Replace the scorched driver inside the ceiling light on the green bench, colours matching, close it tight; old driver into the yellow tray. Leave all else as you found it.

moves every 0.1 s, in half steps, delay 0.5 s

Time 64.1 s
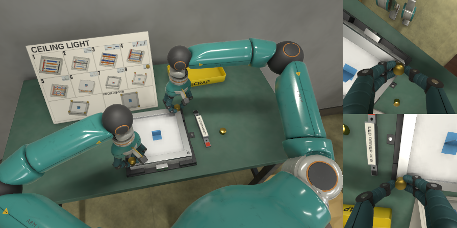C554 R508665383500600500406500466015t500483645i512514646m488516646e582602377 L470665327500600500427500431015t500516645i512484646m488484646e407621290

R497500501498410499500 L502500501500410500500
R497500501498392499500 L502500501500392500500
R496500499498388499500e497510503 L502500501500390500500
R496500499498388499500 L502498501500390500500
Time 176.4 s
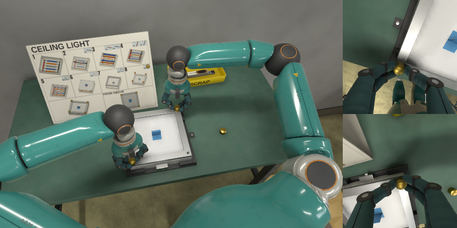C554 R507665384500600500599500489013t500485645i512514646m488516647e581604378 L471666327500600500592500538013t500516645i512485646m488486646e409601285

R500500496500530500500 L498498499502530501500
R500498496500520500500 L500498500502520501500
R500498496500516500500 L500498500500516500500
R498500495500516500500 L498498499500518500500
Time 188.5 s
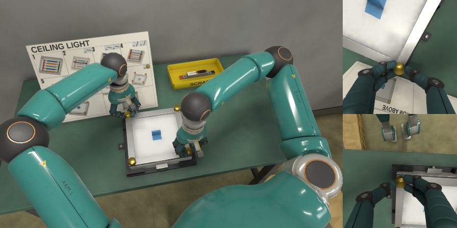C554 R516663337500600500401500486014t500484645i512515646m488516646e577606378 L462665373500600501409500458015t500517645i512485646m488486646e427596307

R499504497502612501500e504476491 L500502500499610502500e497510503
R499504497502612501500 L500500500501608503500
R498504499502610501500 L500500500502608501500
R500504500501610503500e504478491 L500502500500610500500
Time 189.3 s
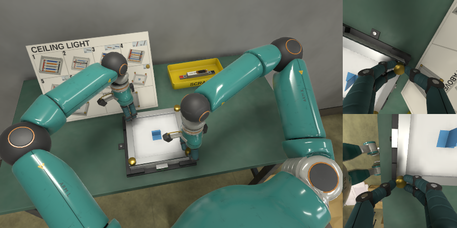C554 R515663336500600500492500600015t500484645i512515646m488516646e578596375 L462665374500600500463500593015t500517645i512485646m488486646e425603308

R502504501502612501500t500514495m500487495 L501502498502610501500
R502504501502612501500 L499500497502610501500e497506501
R502504501502614501500 L499502497500610500500
R502504501500612500500e498490493 L501502498499610502500
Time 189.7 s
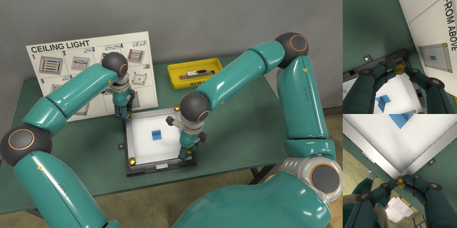C554 R515663336500600500568500573015t500484645i512516646m488516646e579591372 L462665374500600500544500590015t500518645i512485646m488486646e424606309

R502504501501612498500 L501502498499612502500
R502504501501612498500e496498499 L499502497500612500500
R503504499502612501500e499504502 L499502497500610500500
R503504499502612501500e500508504 L499502497500610500500
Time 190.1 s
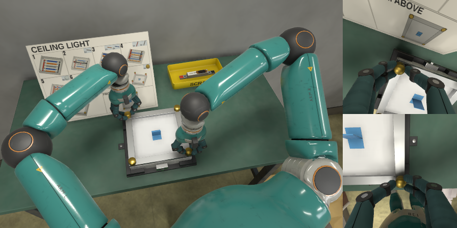C554 R515663337499600500600501510015t500484645i512515646m488516646e579586370 L462665373500600500592500538015t500518645i512485646m488486646e424607309

R503504499500612500500 L499502497500610500500
R503504499500612500500e501496498 L499502497500610500500e496504499
R503504499502612501500e499504504 L499502497502610501500
R503504499500606500500 L499502497500604500500
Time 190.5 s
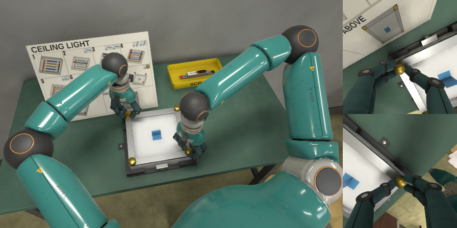C554 R515663337500600500574500433015t500484645i512515646m488516646e579584369 L462665373500600500591500457015t500518645i512485646m488486646e423610309

R503504499500578500500 L499502497499576502500
R503504499500546500500t500511496i500491497m500491497 L499502497499544502500t500489496i500510497m500509497
R501504498500528500500t500504499i500497499m500497499 L499502497500528500500t500496499i500503499m500503499
R501504498500518500500t500499500i500501500m500501500 L499502497500518500500t500501500i500499500m500499500
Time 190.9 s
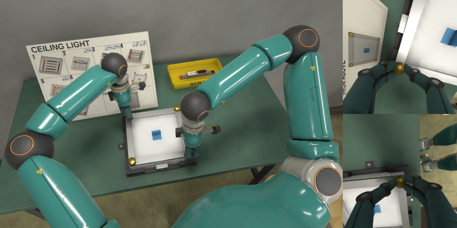C554 R515663337500600500491500400015t500484645i512515646m488516646e579584369 L462665373500600500520500402015t500517645i512484646m488486646e422612309

R501502498498504499500t500498500i500502500m500502500 L501500498500502500500t500502500i500498500m500498500
R500500500498490499500t500497500i500503500m500503500 L501500498498488499500t500504500i500498500m500498500
R500498500500480500500t500496500i500505500m500504500 L500498500498478499500t500505500i500497500m500497500
R500498500500468500500t500494500i500506500m500506500 L500496500500468500500t500505500i500495499m500494499
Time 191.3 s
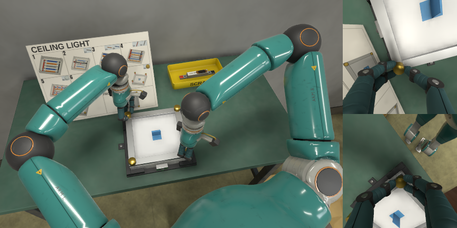C554 R516663337500600500451500413015t500483645i512515646m488516646e580583368 L462665373500600500479500402016t500517645i512483647m488485646e422613309

R500498500498438499500 L502498501500438500500i500495499m500493499
R499500502498408499500e498520510 L502500501500408500500t500502500i500497499m500496500
R497500501498394499500t500499500 L502500501500394500500i500499500e503488499
R498500499500388500500 L502498501500390500500
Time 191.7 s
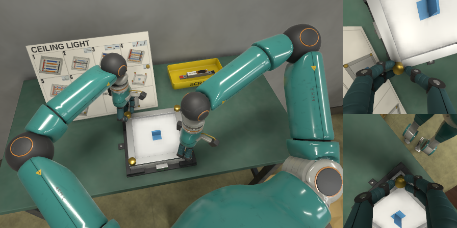C554 R516663337500600500453500412021t500480645i512518646m488518646e580583368 L462665373500600500482500402021t500520645i512481647m488482647e422613309

R499500497500390500500 L502498501501390498500
R499500497499390497500 L501500503501390498500e503488499
R498500499499390497500 L499500502500390500500
R498500499498392499500e496520509 L499500502500390500500
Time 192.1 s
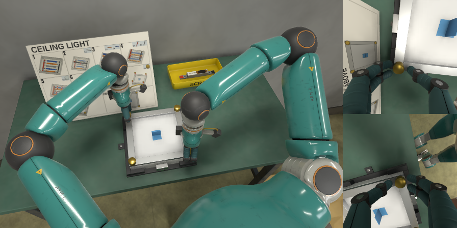C554 R515663337500600500515500401031t500475645i512523646m488523646e580587371 L462665373500600500544500410031t500524645i512476646m488476646e423611309

R501500498498390499500 L502500501499390497500
R501500498498388499500 L501500503501390498500
R499502497498390499500e495522509 L499500502500390500500e505486498
R499500497498390499500 L499500502498390499500
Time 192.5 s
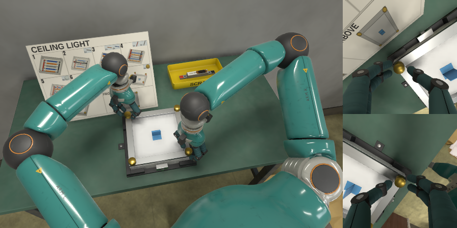C554 R515663337500600500577500436031t500475645i512523646m488524646e579592373 L462664373500600500592500462031t500524645i512476646m488476646e423610309

R501500498498390499500 L497500501498390499500
R500500500500390500500e497522507 L498500499500390500500
R502500501500390500500 L500500500500390500500
R503500499498392499500e498520506 L500500500501392498500e503484497
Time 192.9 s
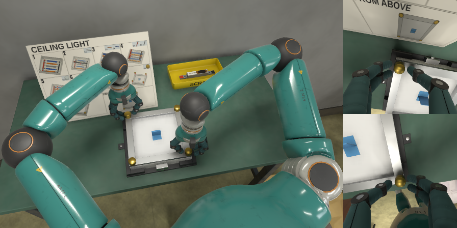C554 R515663336500600500599500513031t500475645i512523646m488524646e578597376 L462665373500600500591500542031t500524645i512476646m488476646e423608309

R503500499499390497500 L497500501501390498500
R500500500498390499500 L498498499498390499500
R500502500498390499500e496522505 L498500499498390499500
R502500501498390499500 L500500500500390500500
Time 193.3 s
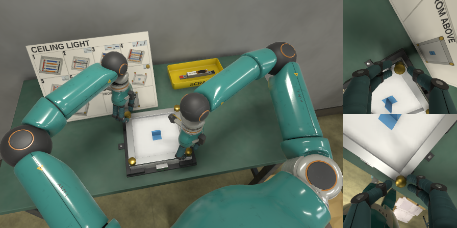C554 R515663336500600500557500582031t500475645i512523646m488524646e577602377 L462664373500600500530500595031t500524645i512476646m488476646e424605309

R502500501499390497500 L501500498500390500500e507482498
R500500500498390499500 L498500499500390500500
R500500500498392499500e496522505 L500500500501392498500
R501500503500392500500t500504500i500497500m500496500 L501500498499392497500t500496500i500504500m500504500
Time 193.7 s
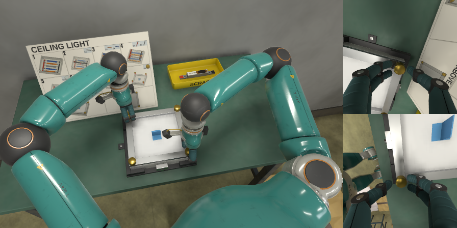C554 R516663336500600500478500598031t500475645i512523646m488524646e576608379 L462664373500600500450500587031t500524645i512476646m488476646e425602308

R499502502500388500500t500505500i500496500e495518502 L501500498501390498500
R499506502499396497500m500496500 L501506498498396499500t500496500i500504500m500505500
R499502502500428500500t500505500i500496500m500496500 L500502500500428500500t500496500i500504500m500505500
R500502500500462500500t500505500i500496500m500496500 L500502500500462500500t500496500i500504500m500505500
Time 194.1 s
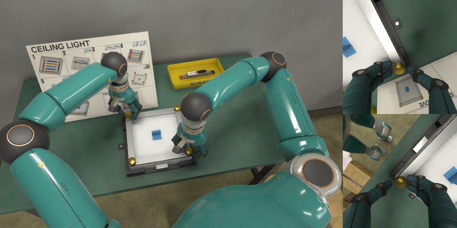C554 R516663336500600499409500542031t500475645i512523646m488524646e575614380 L462665373500600500401500513031t500524645i512476646m488476646e426598307

R500502500500484500500t500499500i500496500m500496500 L500502500500482500500t500496500i500504500m500505500
R498500499500490500500t500498500i500496500m500501500 L500502500500490500500t500501500i500504500m500499500
Ri500496500m500501500 Li500505500m500499500
Ri500496500 Lt500496499i500502500m500504499
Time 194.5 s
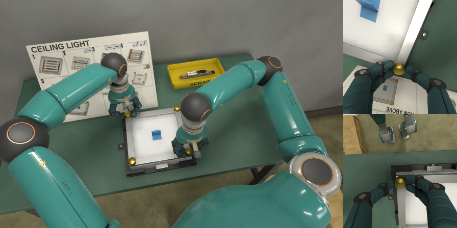C554 R516663337500600500403500476023t500480645i512520646m488520646e574617380 L462665373500600500415500448023t500520645i512480646m488481646e427596307

Ri500496500 Lt500489496i500505497m500509497
Rt500504499i500498499m500497499 Li500505498
Rt500508497i500496498m500494498 Lt500489496i500507497m500508497
Ri500496498 Lt500489496m500509497
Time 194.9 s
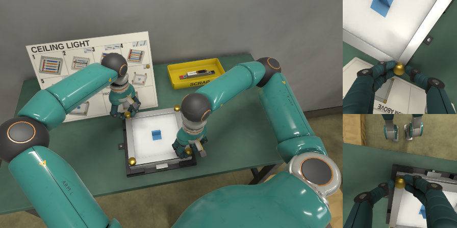C554 R516664337500600500407500463020t500479646i512515646m488518646e574619381 L462665373500600500422500437019t500519646i512484647m488482647e428595307

R500502500500502500500t500508498i500495498 L500500500500502500500i500508497
R500500500500506500500t500509497i500493497m500494498 L500500500500506500500t500489496
R500500500500510500500t500510497i500492497m500493498 L500500500500510500500t500488496
R500500500500514500500 L500500500500514500500m500510497
R500500500500538500500m500492498 L500500500500538500500i500509497e500500500
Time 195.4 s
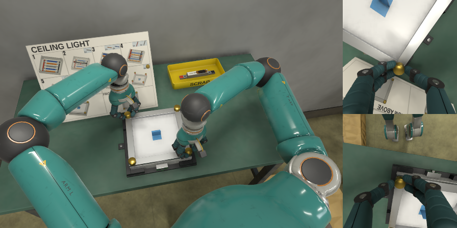C554 R516664337500600500407500463017t500481645i512514646m488516646e574619381 L462665373500600500422500437016t500517645i512484646m488484646e428595307

R500500500500576500500e504480500 L500500500500576500500t500488495
R500500500502602501500 L500500500500602500500t500487495
R501500498502608501500 L500500500500608500500t500486494i500510496m500511496
R501500498502608501500t500510496e504474495 L500500500499608502500t500485494i500511496m500512496
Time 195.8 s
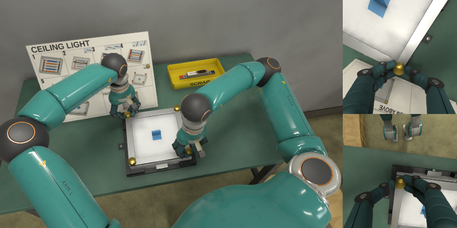C554 R516664336500600500405500468016t500481645i512513646m488516646e574619381 L462665373500600500419500442015t500517645i512484646m488484646e427596307

R501500498502610501500m500492497 L502500501501608503500e497512503
R501500498501612503500t500511496i500491497m500490497 L502500501502610501500
R501502498499610502500t500512495i500490496m500489496 L501500498500610500500
R501500498500610500500t500514495i500488496m500487495 L501500498499612502500
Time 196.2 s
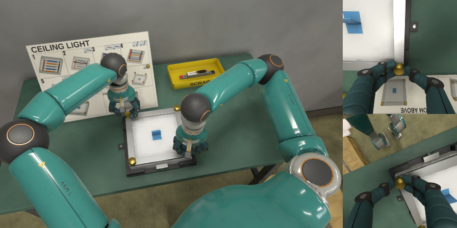C554 R516664336500600500407500536016t500482645i512513646m488516646e575614380 L462665373500600500400500507015t500517645i512484646m488484646e426599307

R501500498502610501500e504476495 L501500498499610502500e499510504
R501500498502610501500 L501500498502610501500
R501500498500610500500 L501500498502610501500
R501502498500610500500e505476493 L501500498499610502500
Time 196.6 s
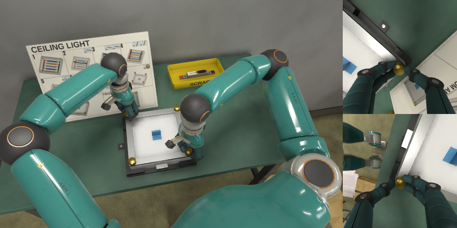C554 R515664336500600500464500593015t500483645i512513646m488517646e576609379 L462665374500600500437500578015t500517645i512485646m488485646e425602308

R503500499502610501500 L501500498499610502500
R503500497502610501500 L501500498502610501500e497508501
R501502496502610501500 L501500498502610501500
R501500496502610501500e505476493 L500500496500610500500
